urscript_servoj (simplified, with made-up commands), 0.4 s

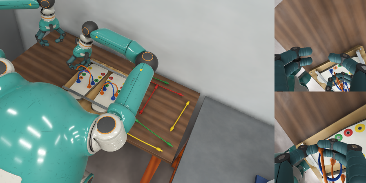R joints 129 30 -78 89 -66 80 -64, 410 122 867, -23 18 -96, 83 -48 -29, 1, tips 0 -12 129, 12 3 128, -12 9 131. L joints 129 94 -77 120 -68 96 20, 432 277 934, 0 0 -100, 81 -58 -1, 32, tips 0 25 130, 12 -24 130, -12 -23 130. Torso joints 329. Base. Camera -280 -398 1752, 62 17 -76, 43 -89 15
right: servoj([2.2561, 0.5315, -1.3620, 1.5533, -1.1517, 1.3922, -1.1190])
right: rq_move(254)
right: set_thumb([0.000, -0.012, 0.129])
right: set_index([0.012, 0.003, 0.128])
right: set_middle([-0.012, 0.009, 0.131])
left: servoj([2.2461, 1.6349, -1.3406, 2.0870, -1.1908, 1.6731, 0.3540])
left: rq_move(190)
left: set_thumb([0.000, 0.025, 0.130])
left: set_index([0.012, -0.024, 0.130])
left: set_middle([-0.012, -0.023, 0.130])
set_torso([0.329])
set_base([0.000, 0.000, 0.0000])

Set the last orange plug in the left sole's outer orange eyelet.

right: servoj([2.3678, 0.3978, -1.4979, 1.3281, -1.0994, 1.5791, -0.7402])
right: rq_move(255)
right: set_thumb([0.000, -0.007, 0.126])
right: set_middle([-0.012, 0.000, 0.127])
left: rq_move(191)
left: set_thumb([0.000, 0.026, 0.130])
left: set_index([0.012, -0.023, 0.130])
left: set_middle([-0.012, -0.024, 0.130])
set_base([0.000, 0.000, -0.0001])
